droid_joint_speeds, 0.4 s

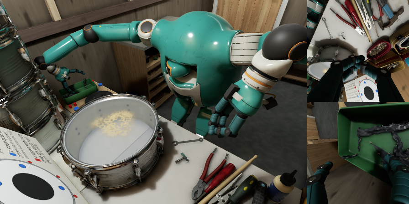R joints 78 85 -73 55 96 -105 -17, 375 -623 818, -56 -3 -83, 83 5 -56, 122, tips 0 -70 145, 12 70 146, -12 70 146. L joints 132 114 -89 131 -69 72 88, 410 290 1028, 31 -26 -91, 74 67 6, 0, tips 0 -1 139, 12 7 141, -12 1 145. Torso joints 404. Base. Camera 718 377 1378, -55 -54 -64, -65 75 -7

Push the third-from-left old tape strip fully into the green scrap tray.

[-0.06, 0.21, 0.09, 0.27, 0.11, 0.19, 0.09, 0.03, 0.000, 0.000, 0.000, 0.000, 0.000, 0.000, 0.000, 0.000, 0.000, 0.00, 0.00, 0.00, 0.00, 0.00, 0.00, 0.00, 1.00, 0.000, 0.000, 0.000, 0.000, 0.000, 0.000, 0.000, 0.000, 0.000, 0.000, 0.000, 0.000, 0.000]
